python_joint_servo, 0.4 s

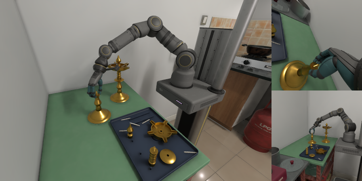R joints 55 49 51 89 -11 33 -49, 569 -81 143, -1 -1 -100, 83 56 -1, 24, tips 13 20 104, 18 57 105, 4 56 106. Torso joints 576. Base. Camera 664 483 467, -44 -76 -48, -88 48 4
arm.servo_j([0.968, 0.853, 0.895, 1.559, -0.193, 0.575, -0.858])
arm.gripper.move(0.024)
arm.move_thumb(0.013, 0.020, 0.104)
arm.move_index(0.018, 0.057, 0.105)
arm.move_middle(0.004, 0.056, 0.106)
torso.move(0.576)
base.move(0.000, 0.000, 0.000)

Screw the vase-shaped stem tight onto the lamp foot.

arm.servo_j([0.446, 0.520, 0.286, 1.778, -0.175, 0.230, -0.021])
arm.gripper.move(0.009)
arm.move_thumb(0.013, 0.027, 0.103)
arm.move_index(0.018, 0.052, 0.105)
arm.move_middle(0.004, 0.053, 0.105)
